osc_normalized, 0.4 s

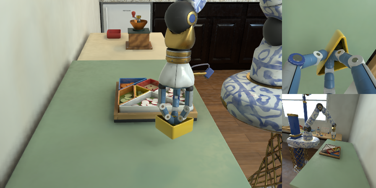R 431 231 96, 3 12 -99, 25 96 13, 0, tips 0 -12 145, 6 3 145, -4 3 146. Base. Camera 553 842 459, -5 -90 -43, -100 6 1

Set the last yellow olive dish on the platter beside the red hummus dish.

[0.061, -0.750, 0.062, -0.007, -0.005, 0.112, 0.45, 0.000, 0.000, 0.000, 0.000, 0.000, 0.000, 0.000, 0.000, 0.000, 0.000, 0.000, 0.000]
